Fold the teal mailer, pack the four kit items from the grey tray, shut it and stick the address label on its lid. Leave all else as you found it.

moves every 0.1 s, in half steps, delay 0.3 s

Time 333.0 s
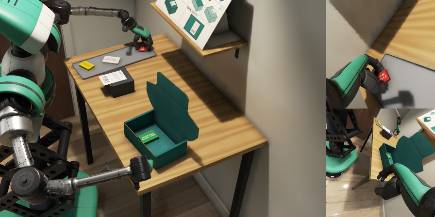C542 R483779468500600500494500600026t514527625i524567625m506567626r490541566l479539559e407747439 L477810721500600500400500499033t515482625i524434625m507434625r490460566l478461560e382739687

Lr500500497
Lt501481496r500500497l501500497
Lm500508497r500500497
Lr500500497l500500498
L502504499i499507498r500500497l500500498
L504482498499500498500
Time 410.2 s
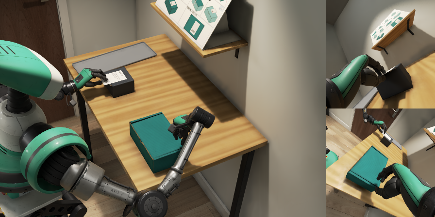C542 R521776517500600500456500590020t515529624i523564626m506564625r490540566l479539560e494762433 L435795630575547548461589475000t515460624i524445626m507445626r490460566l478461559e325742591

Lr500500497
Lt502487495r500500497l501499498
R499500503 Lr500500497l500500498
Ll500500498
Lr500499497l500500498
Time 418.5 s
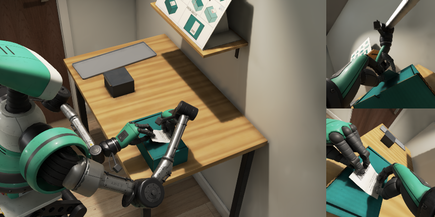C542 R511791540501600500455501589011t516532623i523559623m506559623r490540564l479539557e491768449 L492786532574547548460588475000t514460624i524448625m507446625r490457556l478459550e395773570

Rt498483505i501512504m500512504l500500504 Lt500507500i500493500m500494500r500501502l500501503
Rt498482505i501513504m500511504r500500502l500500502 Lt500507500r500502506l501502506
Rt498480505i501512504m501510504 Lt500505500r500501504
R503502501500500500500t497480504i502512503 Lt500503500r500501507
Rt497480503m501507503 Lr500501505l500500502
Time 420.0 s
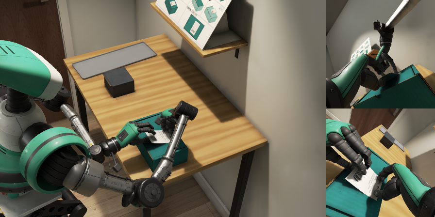C542 R510791541501600501455499589029t513522625i524565625m507567626r490540566l479539560e491768449 L492786532574547548461588475016t515470624i524439625m507439625r490460566l478461559e395773570

Rt502505500 L478498487500500500500
Rt501505500m500499500 L470496486t498496499
L468496485
L466494481t497496498
Rt494501500i500500501 L464492478e496502500
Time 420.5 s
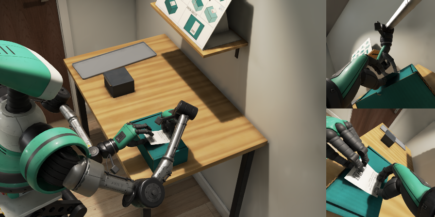C542 R510791540501600499455502589020t518529624i524564625m506564625r490540566l479539560e491768449 L488787530574547548461588475016t517470625i524439625m507439625r490460566l478461560e394774570

Rm500501501 L463492476t496496498e497502499
Rt490497501 L468494480t496496498
Rt489496501m500502501 L479496486t498497499
Rt489495501m500503501 Lt501501501
Rt489494501i500503501
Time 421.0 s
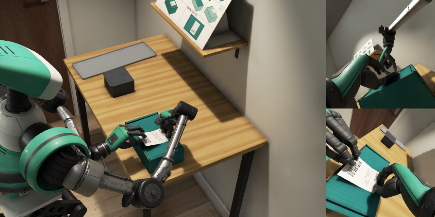C542 R510791541500600500455500589014t520534623i524562625m506562625r490540566l479539560e491768449 L481786526575546548461589475013t514467624i524439625m507439625r490460566l478461560e392775570

Rt488493501 L506502504
R506528499t487492501i501504501m500503501 L494490514t501506500i500494500m500494500
R508516498t486491501 L477470534t501512500i500489500m500489500
R506504499t488490501 L471466562499502503500t500516500i500484500m500484500e455468561
R504492498t494492501i501504501m500503501 L478482590500504500500t500513500i500487500m500487500e438456572
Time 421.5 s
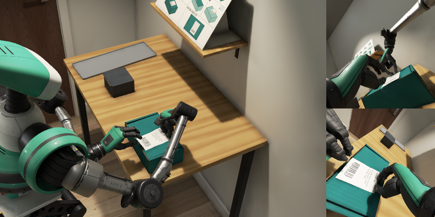C542 R510791540500600501456499590014t518534623i523562625m506563625r490540566l479539560e491768449 L479785525574547548461588475013t515467625i524439625m507439625r490460566l478461560e391775571

R490484494m500502501 L485494604500506500500t500508500e425450569
R470482488t506501500i500499500m500499500 L486498606500506500500e419448561
R453486483t508504500 L485496604500506500500e419448552
R450490480t507504500 L485498604500504500500e419448543
R451494478t504503500 L486500606500504500500e420450532
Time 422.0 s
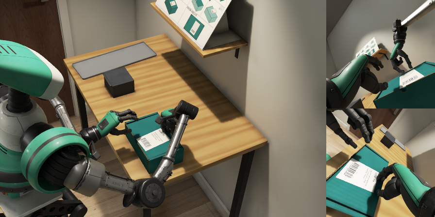C542 R509789540500600499455501589027t506525625i524567626m506567626r490540566l479539560e491768447 L473780546576547545459588476049t515485625i524421626m507421625r490460566l478461560e374764588

R451498473 L487500607500504500500e422452523
R446504469 L486498606500506500500e428456516
R447506466 L485498604500506500500e434460511
R460510473 L488500582
R478518488 L494500541
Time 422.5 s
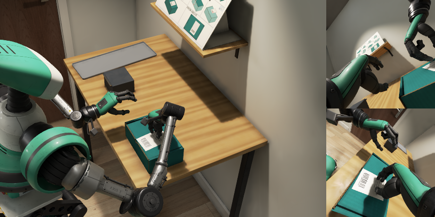C542 R494787533500600500455500589021t515529625i524565626m506565626r490540566l479539560e489771438 L469779576578547541458588478050t515486625i524421625m507421625r490460566l478461560e354751596

R494522496
R500518500
R502514499
R500514500
R500514500
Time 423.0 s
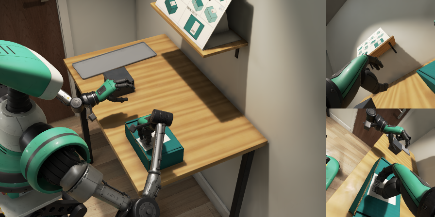C542 R488791529500600499455500589021t515529625i524565626m506565626r490540566l479539560e487773433 L467779587579547540458588479050t515486625i524421625m507421625r490460566l478461560e347747597

Ri500499500
Ri500499499
hold
hold
R509514504
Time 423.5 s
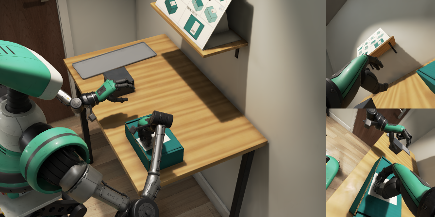C542 R488792529500600500455500589020t515529624i524564625m506564625r490540566l479539560e487773433 L467779587579547540458588479050t515486625i524421625m507421625r490460566l478461560e347747597

R517514512501498502500t501500500
R523512515
R526512516t496501500
R526512516t494500500
R525512514t493500500
R525512514t493499500m501501501
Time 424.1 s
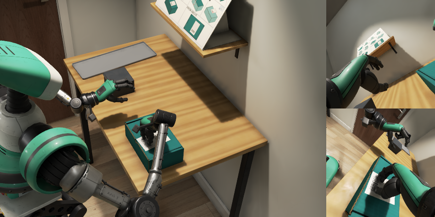C542 R492792532500600500454500589019t520530624i524564625m506564625r490540566l479539560e488773436 L467779587579547540458588479050t515486625i524421625m507421625r490460566l478461560e347747597

R525512514t493498500
R525512514m500502501
R526512516t493497500
R526512516
R525512514t493496501m500503502
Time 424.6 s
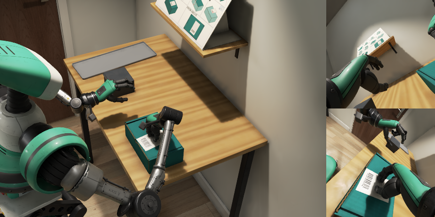C542 R497791535499600500454500589017t517531624i524564625m507563625r490540566l479539560e489772441 L467779587579547540458588479050t515486625i524421625m507421625r490460566l478461560e347747597

R525512514
R523514515m500504502
R518514509
Rt495497500
hold
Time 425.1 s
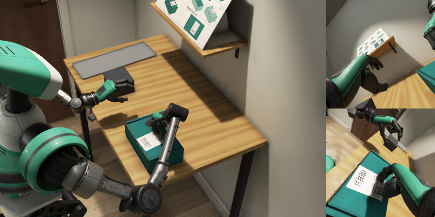C542 R503791539499600500454500589019t515530624i524564625m506564625r490540566l479539560e490770446 L467779587579547540458588479050t515486625i524421625m507421625r490460566l478461560e347747597

Rt495496500
R505514502
R505504502
R504494500
R504480496t498498501
R503468487t503498500i500504500m500505500
R505458470t505494500i500510501m500508499 L497498499
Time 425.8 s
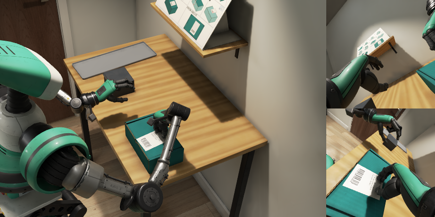C542 R503790539499600500455500589024t510526624i524564625m506566626r490540566l479539560e490770446 L467779587578547540458588479050t515486625i524421625m507421625r490460566l478461560e347747597

R510456453t504489500i500514501m500512499
R516466429t502487500i500514500m500512499
R522478410
R525482402498500501500m500503500
R526482400
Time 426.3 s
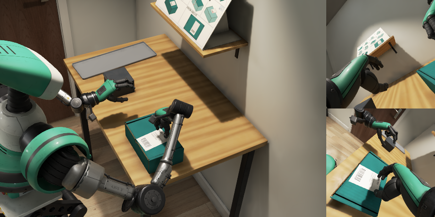C542 R506781530500600500455500589047t515516625i524578626m507579625r490540566l479539560e492767439 L467779587579547540458588479050t515486625i524421625m507421625r490460566l478461560e347747597

R524482401
R524482401
R524482401
R523484408
R516490443
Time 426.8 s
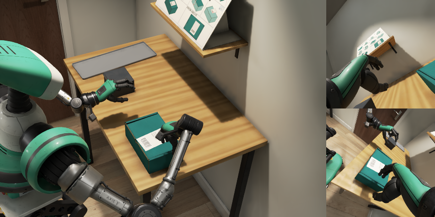C542 R512776503500600500455500589055t515512625i524582625m507582625r490540566l479539560e490762417 L467779587579547540458588479050t515486625i524421625m507421625r490460566l478461560e347747597

R507496479
hold
hold
hold
hold
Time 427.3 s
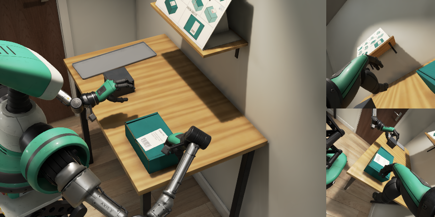C542 R515774491499600500455500589055t515512625i524582625m507582625r490540566l479539560e487758408 L467779587579547540458588479050t515486625i524421625m507421625r490460566l478461560e347747597

hold
hold
hold
hold
hold
hold
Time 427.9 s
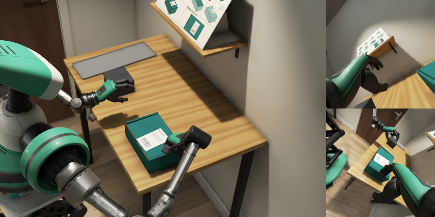C542 R515774491499600500455500589055t515512625i524582625m507582625r490540566l479539560e487758408 L467779587579547540458588479050t515486625i524421625m507421625r490460566l478461560e347747597

hold
hold
hold
hold
hold
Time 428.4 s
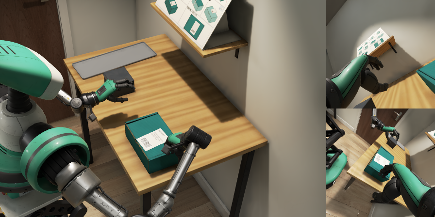C542 R515774491499600500455500589055t515512625i524582625m507582625r490540566l479539560e487758408 L467779587579547540458588479050t515486625i524421625m507421625r490460566l478461560e347747597

done
